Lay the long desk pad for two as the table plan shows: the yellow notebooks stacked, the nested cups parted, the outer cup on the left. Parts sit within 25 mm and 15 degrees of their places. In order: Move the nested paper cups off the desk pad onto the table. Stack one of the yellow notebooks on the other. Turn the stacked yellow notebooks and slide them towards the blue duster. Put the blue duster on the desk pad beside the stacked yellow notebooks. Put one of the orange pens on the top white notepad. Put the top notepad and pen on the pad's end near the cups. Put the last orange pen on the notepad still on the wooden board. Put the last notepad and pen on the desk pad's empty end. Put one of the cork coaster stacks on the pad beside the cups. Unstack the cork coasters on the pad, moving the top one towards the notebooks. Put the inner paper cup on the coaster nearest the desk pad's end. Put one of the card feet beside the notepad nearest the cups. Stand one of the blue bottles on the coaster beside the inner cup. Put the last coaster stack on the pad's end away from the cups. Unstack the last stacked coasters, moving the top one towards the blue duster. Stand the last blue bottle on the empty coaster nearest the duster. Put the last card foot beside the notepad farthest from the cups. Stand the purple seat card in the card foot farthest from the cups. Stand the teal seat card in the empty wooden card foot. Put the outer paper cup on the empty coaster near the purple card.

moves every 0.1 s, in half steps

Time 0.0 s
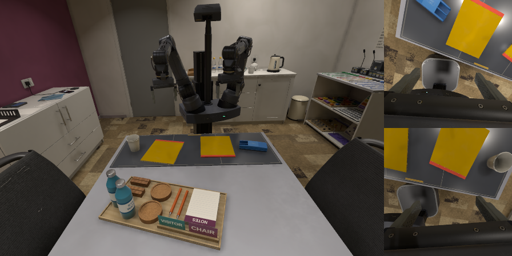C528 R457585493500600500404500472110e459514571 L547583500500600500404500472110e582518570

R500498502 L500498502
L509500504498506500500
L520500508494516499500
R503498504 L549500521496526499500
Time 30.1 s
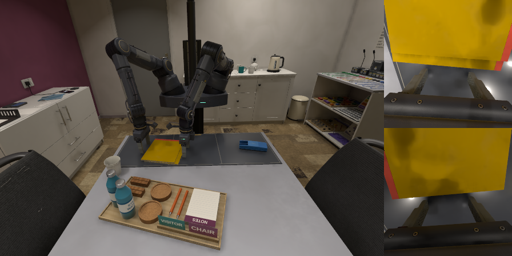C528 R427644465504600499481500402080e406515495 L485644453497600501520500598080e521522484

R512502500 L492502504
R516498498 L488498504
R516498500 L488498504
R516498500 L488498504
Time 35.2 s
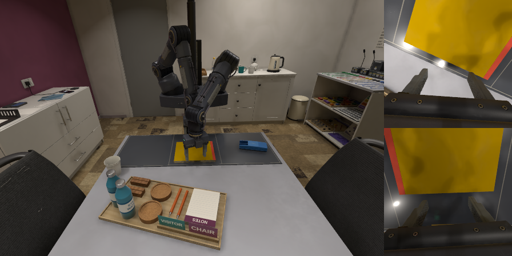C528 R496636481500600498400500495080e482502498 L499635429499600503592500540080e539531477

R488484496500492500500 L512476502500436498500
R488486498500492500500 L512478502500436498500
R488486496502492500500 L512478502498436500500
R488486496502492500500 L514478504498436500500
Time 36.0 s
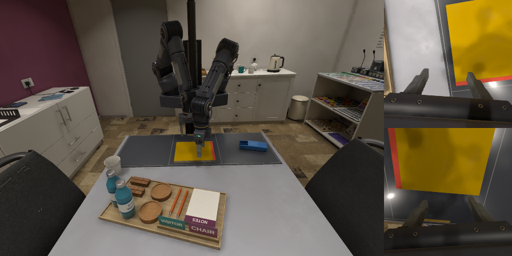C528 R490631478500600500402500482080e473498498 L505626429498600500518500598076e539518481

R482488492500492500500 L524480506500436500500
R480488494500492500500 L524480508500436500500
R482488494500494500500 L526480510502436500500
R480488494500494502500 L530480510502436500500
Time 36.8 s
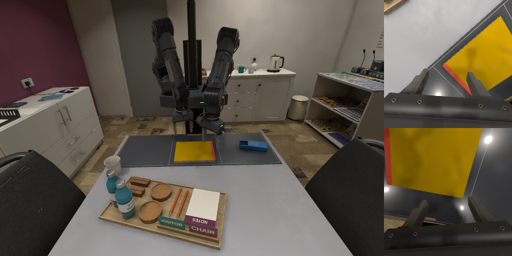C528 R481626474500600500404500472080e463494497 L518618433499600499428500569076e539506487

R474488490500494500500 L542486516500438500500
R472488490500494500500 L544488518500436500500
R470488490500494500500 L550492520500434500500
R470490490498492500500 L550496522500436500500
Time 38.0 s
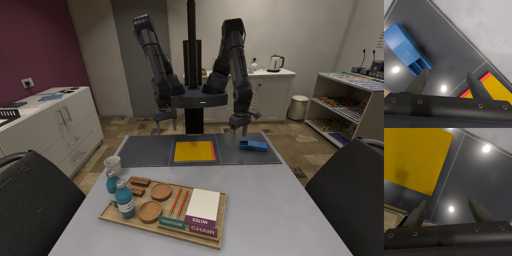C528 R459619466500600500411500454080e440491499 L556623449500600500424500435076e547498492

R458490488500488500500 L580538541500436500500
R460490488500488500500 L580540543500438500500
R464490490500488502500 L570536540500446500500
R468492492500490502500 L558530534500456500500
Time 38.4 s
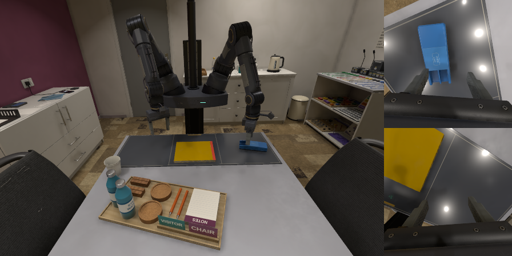C528 R450617464500600500416500446080e433491500 L573631458500600500461500408076e556503489

R478494494500494500500 L540520524500470500500
R488496498 L522510512500484500500
R496498502500498500500
L500498502
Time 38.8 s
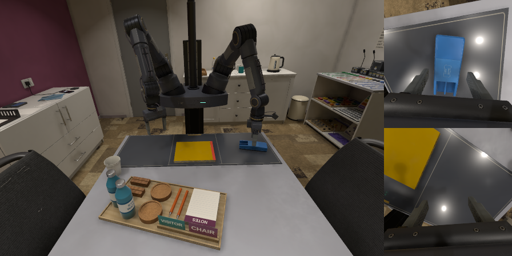C528 R447616463500600500418500443080e430491501 L578634461500600500475500403076e559505488

hold
L500500502
L500516502
L502532504500502500500
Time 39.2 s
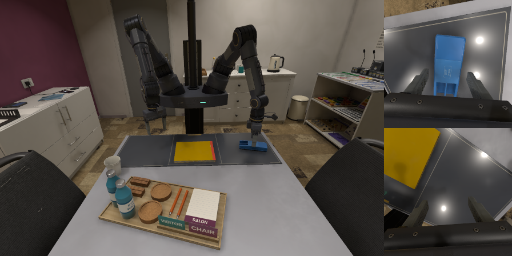C528 R447616463500600500418500443080e430491501 L578637461500600500474500403076e560506488

L502534504
L500528502
L498514502
hold
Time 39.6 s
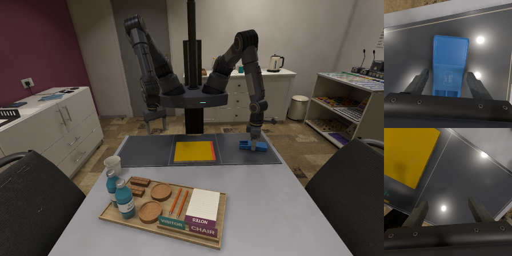C528 R447616463500600500418500443080e430491501 L578642461500600500474501404076e561510485

L500498502
hold
L500498502498500500468
hold
L500498502
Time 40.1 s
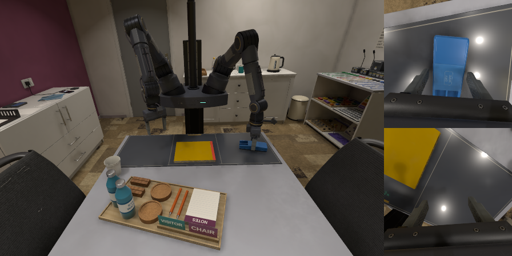C528 R447616463500600500418500443080e430491501 L578642461500600500474500404069e562510485

hold
hold
hold
L500496502
L500486502
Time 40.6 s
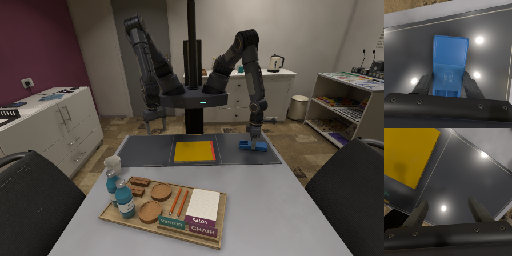C528 R447616463500600500418500443080e430491501 L578642461500600500474500404057e562510486

L498474502500502500500
L494464504500510500500
L488458506500522500500
L476456510500538500500
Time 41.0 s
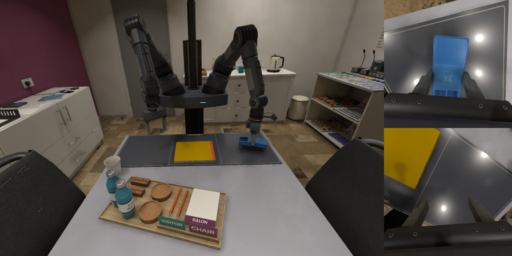C528 R447616463500600500418500443080e430491501 L577635462500600499466499406057e561504489

L464458514502552500500
L456460516500562500500
L450462518500566500500
L446464522500568500500
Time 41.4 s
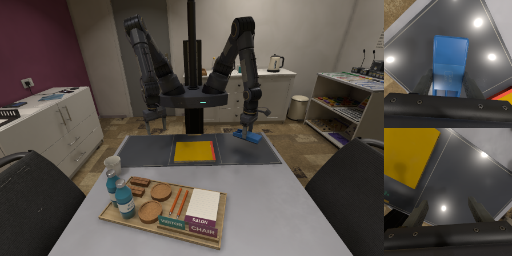C528 R447616463500600500418500443080e430491501 L568626465500600500429500430057e558495495

L442470522500566500500
L434474526500566500500
L426478529500566500500
L416484533500566500500
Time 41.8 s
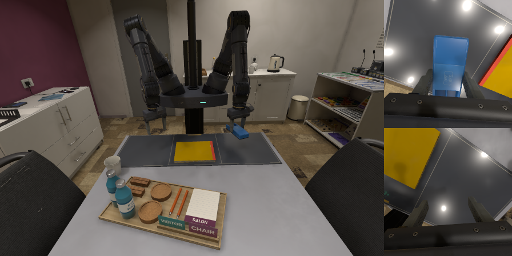C528 R447616463500600500418500443080e430491501 L554621470500600500404500474057e553489500

L410490537500564500500
L402496541500566500500
L398502541500566500500
L400508541500566500500
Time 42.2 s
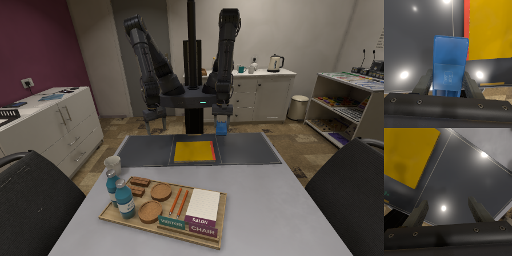C528 R447616463500600500418500443080e430491501 L533620478500600500403500523057e541487502

L400514541500566500500
L408522539500566500500
L418526535500566500500
L432526528500566500500
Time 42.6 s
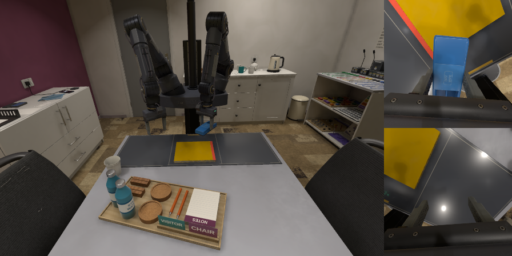C528 R447616463500600500418500443080e430491501 L514624486500600500426501567057e527490503

L442528524500566500500
L452532520500566502500
L460532516500564502500
L466532514500560500500
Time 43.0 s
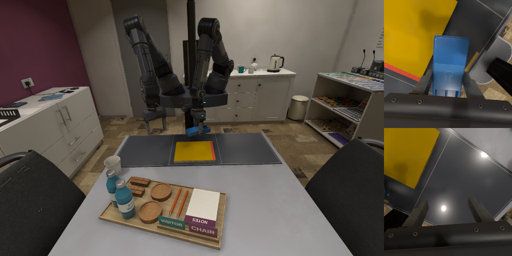C528 R447616463500600500418500443080e430491501 L502631490500600500467500594057e518497501

L472534512500556500500
L482532508500542500500
L492526504500526500500
L498524504500514500500
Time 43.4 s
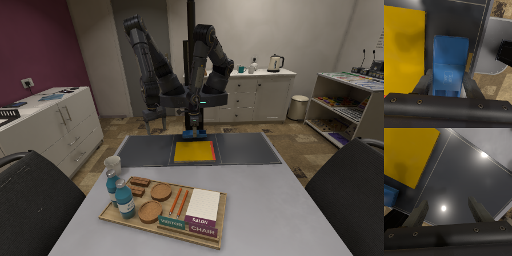C528 R447616463500600500418500443080e430491501 L498638492500600500499500600057e513503498

L500524502500504500519
L502516502
hold
hold
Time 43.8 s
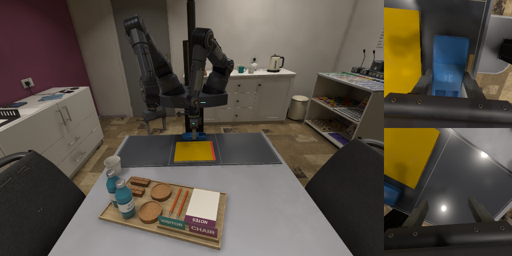C528 R447616463500600500418500443080e430491501 L498642492500600500501500600067e511506497

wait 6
L502498502
hold
hold
L502480502
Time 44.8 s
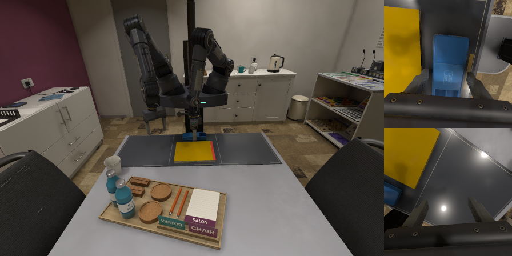C528 R447616463500600500418500443080e430491501 L498642492500600500501500600076e511506497

L502462500
R502498502 L506454492498492500500
L514452482498480500500
L526440460500464500500
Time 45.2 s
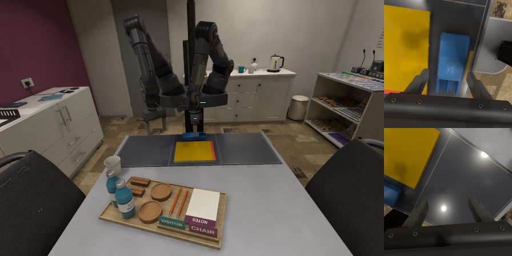C528 R447616463500600500418500443080e430491501 L499633490500600499494501600076e517498500

L540432440502452500500
L555434424500444502500
L563446422500444502500
L554464438500454500500
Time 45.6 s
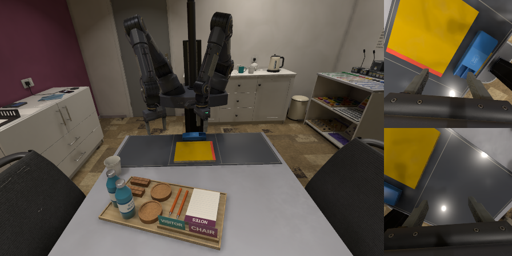C528 R447616463500600500418500443080e430491501 L510619474500600500456500590076e536491499

L538478458500468500500
L520488478500484500500
hold
hold
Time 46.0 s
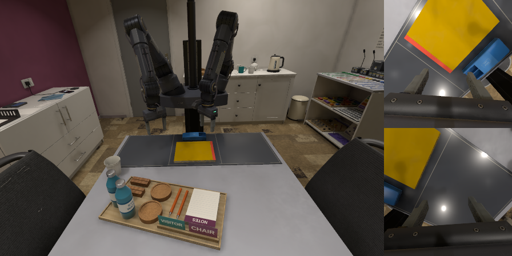C528 R447616463500600500418500443080e430491501 L515616468499600500443499582076e540490499

hold
L502498502
E498500
E483500
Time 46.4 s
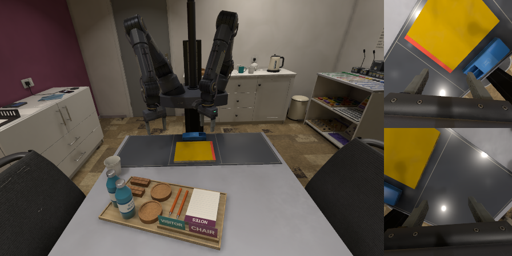C528 R447616463500600500418500443080e430491501 L515616468500600500443500582076e540490499

L500500502 E455499
E421498
E391496
E371496
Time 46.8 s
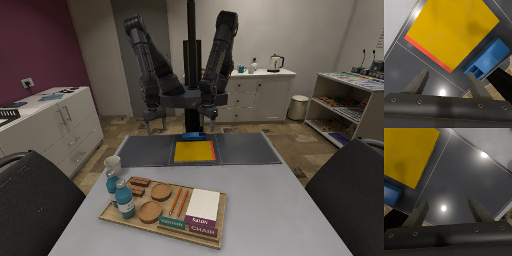C528 R447616463500600500418500443080e430491501 L515616468500600500443500582076e540490499

E366496
E376496
E398497
E433498
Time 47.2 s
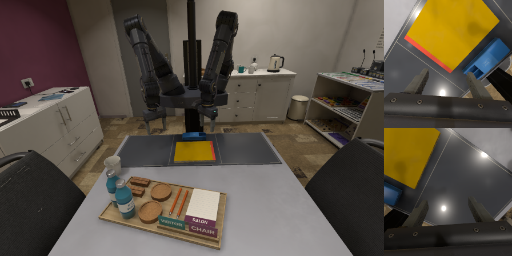C528 R447616463500600500418500443080e430491501 L515616468500600500443500582076e540490499

hold
hold
hold
hold
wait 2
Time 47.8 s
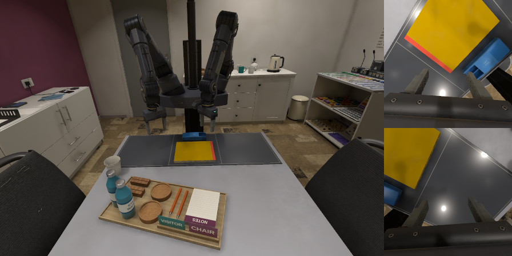C528 R447616463500600500418500443080e430491501 L515616468500600500443500582076e540490499

hold
B501501504
B503505515
B506509529
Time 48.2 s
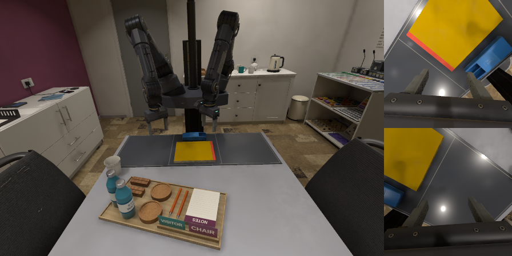C528 R452616460500600500420500441080e432491499 L519616468500600500441500581076e542490500

B508513542
B510517552
B512521562
B513523570
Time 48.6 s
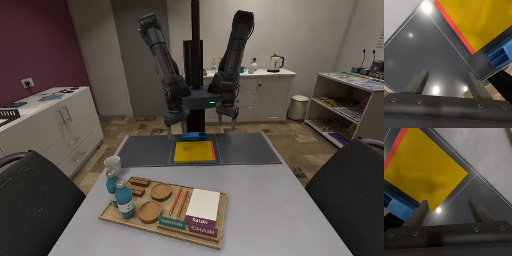C528 R480616450500600500431500428080e452491486 L545616468500600500428500570076e561490503

B513524574
B513524574
L498498504499500498500 B513524574
L500498503 B513523571
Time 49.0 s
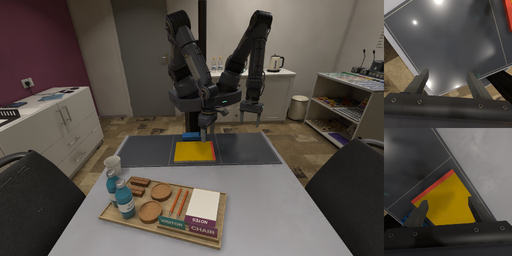C528 R519616443500600500448500414080e483491472 L578616476500600500414500552076e585490513

B512520563
B510517554
B508514543
B506510531
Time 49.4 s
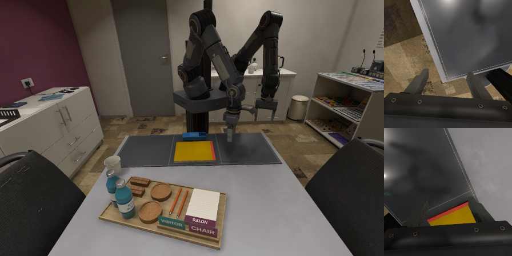C528 R546616444500600500462500407080e508491467 L599616486500600500408500538076e602490524

B504506518
hold
hold
hold
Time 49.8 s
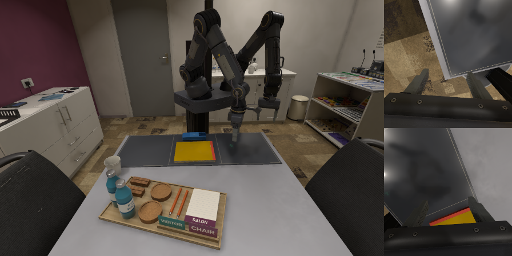C528 R549616444500600500464500407080e513491466 L602616487500600500407500536076e605490527

hold
hold
R484502485500510500500
R465504464500522500460
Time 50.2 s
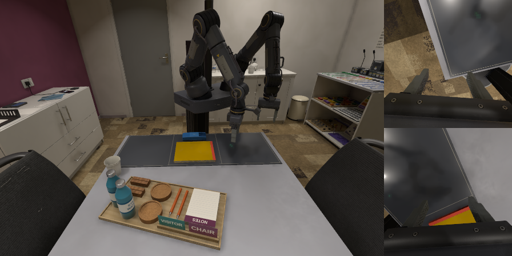C528 R547617442500600500459500409080e513492466 L602616487500600500407500536076e605490527

R446508441500536500460
R434510424500544500460
R425514413497550499460
R420514410497552499460
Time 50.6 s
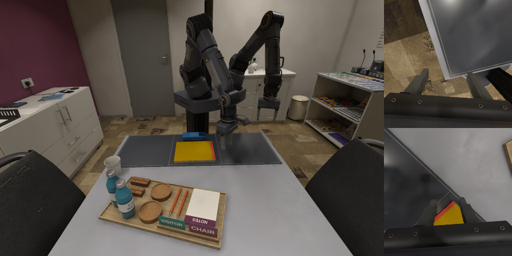C528 R532620424500600500431500428040e505495461 L602616487500600500407500536076e605490527

R419512408497550497500
R417512407494550496500
R417512407492548496500
R420512410490546497500
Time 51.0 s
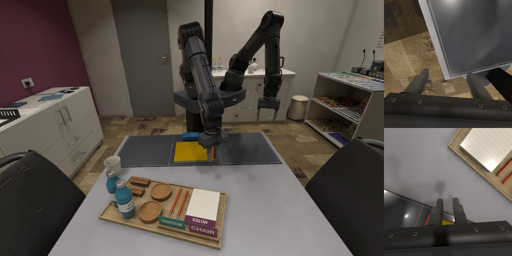C528 R514623404502600496409500458019e496503455 L602616487500600500407500536076e605490527

R418516406486546497500
R418520406484546497500
R418526406484548497500
R424532409484550497500
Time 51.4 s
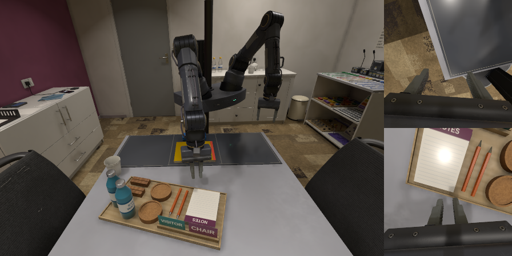C528 R496628383501599485400500493019e491513449 L602616487500600500407500536076e605490527

R431538412483550500500
R441540422484544502500
R457532441488534502500
R468524461491524503500
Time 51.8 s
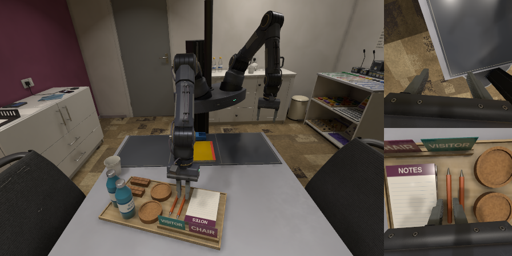C528 R484636368494597477403500523019e490529444 L602616487500600500407500536076e605490527

R487510481494512502500
hold
hold
R501498502
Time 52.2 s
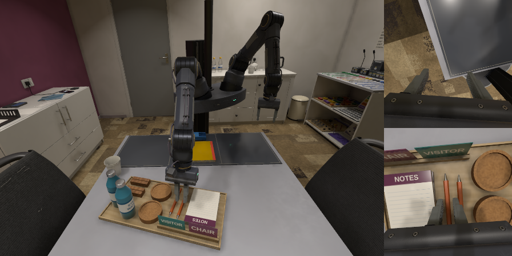C528 R483637366493597475403500526019e491532443 L602616487500600500407500536076e605490527

hold
hold
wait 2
R503496503
hold
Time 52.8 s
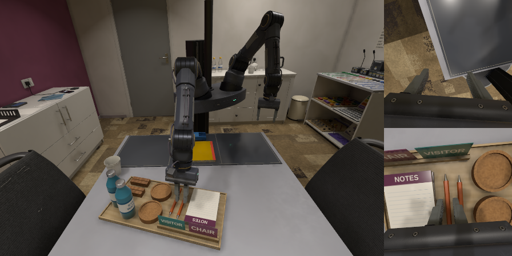C528 R483637366493597475403500526019e491532443 L602616487500600500407500536076e605490527

R503496503
hold
hold
hold
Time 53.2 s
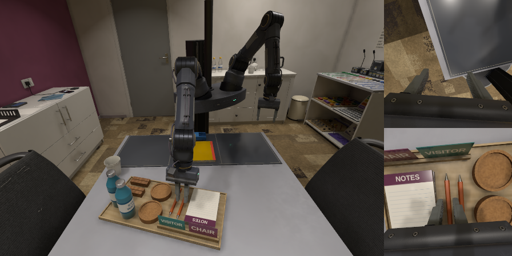C528 R484637366493597475403499526019e491532443 L602616487500600500407500536076e605490527

R499510503500502500500
R499524503
R500528504
R501520502
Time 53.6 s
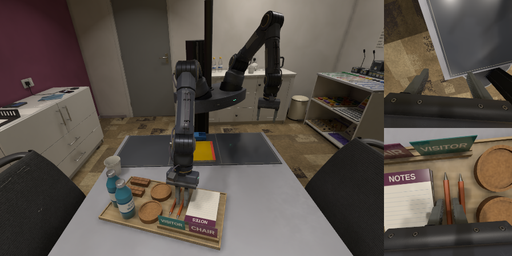C528 R483642366493597476404499527019e491536442 L602616487500600500407500536076e605490527

R501510504
R501500502
hold
hold
R499498503497500499481
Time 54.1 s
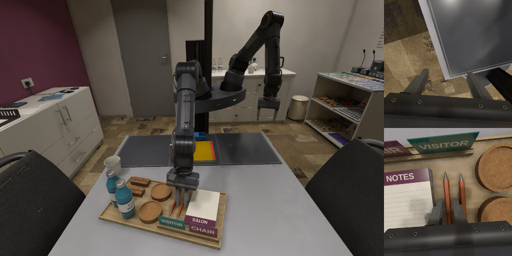C528 R483643366493597475404500527019e491537442 L602616487500600500407500536076e605490527

hold
R501496502500500500500
hold
R501496504
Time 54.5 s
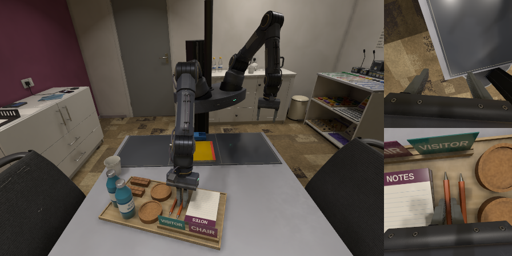C528 R483643366493597475404500527011e491537442 L602616487500600500407500536076e605490527

R500486504
R501472502
R508458499
R519452499
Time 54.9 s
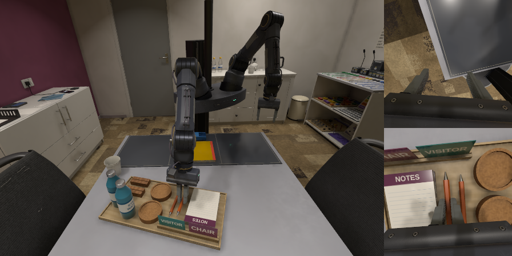C528 R484637366493597475404500527011e491533443 L602616487500600500407500536076e605490527

R539454496
R557462494500498500500
R571482491
R573502490
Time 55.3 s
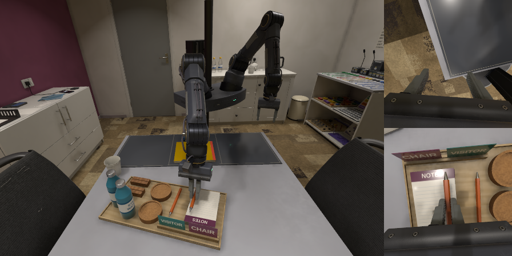C528 R497632364493597475403500526011e498529443 L602616487500600500407500536076e605490527

R555518493
R529524498500498500500
R511526500
R503520501500500500540
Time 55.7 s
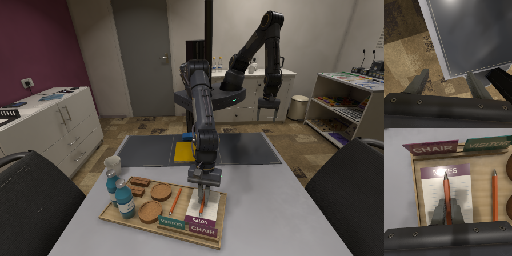C528 R503637363493597476403500525011e503535442 L602616487500600500407500536076e605490527

R501512502500500500540
R499502503497500499540
R500498504497500499540
R500496504500500500540
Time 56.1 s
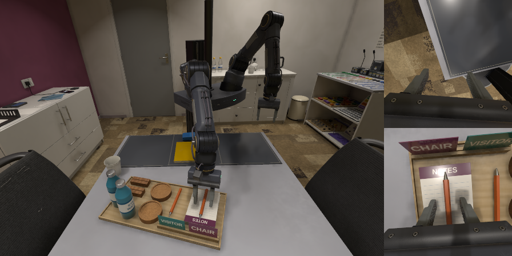C528 R503638363494597475403500525053e502536442 L602616487500600500407500536076e605490527

R501496502500500500540
R501498502500500500540
R501498502500500500535
hold
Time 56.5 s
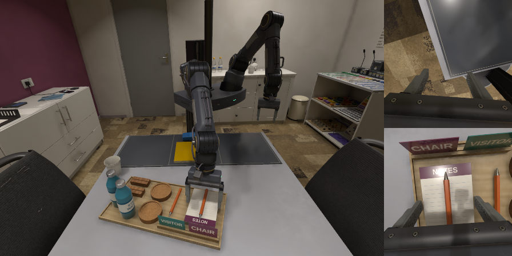C528 R503638363494597475403500525110e502537442 L602616487500600500407500536076e605490527

hold
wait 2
R499498498
R497498492
R498506494
